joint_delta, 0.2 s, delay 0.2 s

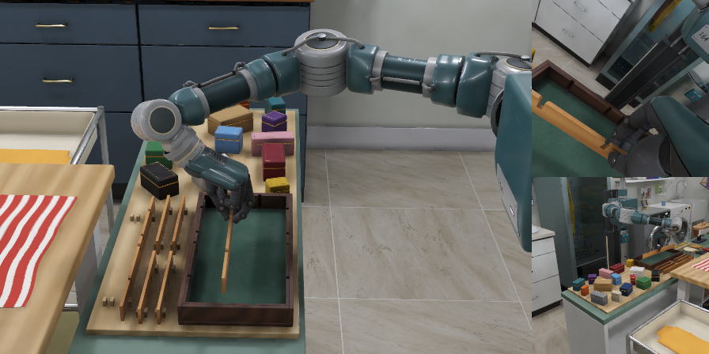R joints 92 23 -103 57 121 -116 -143, 539 -143 899, -9 0 -100, -100 0 9, 0, tips 15 39 124, 24 53 126, 6 54 126, -10 41 57, -21 38 54. Torso joints 629. Base. Camera 443 1108 1647, 3 -88 -47, -100 -3 1

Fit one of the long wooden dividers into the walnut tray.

R492499501498494504497501t502519492i498490496m499491495r499500500l500501500 B500500500
